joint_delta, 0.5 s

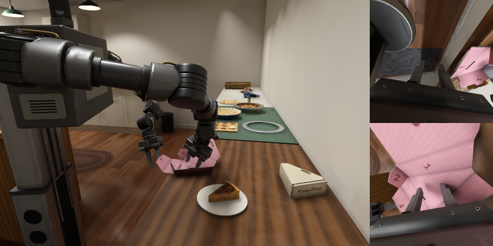R joints 81 -3 -117 71 -44 17 121, 471 84 887, -23 37 -90, 70 -58 -42, 44. L joints 42 49 -92 131 -37 -45 24, 300 144 861, 19 -46 -87, 89 -29 35, 35. Torso joints 845. Base. Camera 404 -761 1320, 4 96 -28, 100 -5 -2

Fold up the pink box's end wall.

R496498500496502503498501 L496480519442530529449501 B500500500
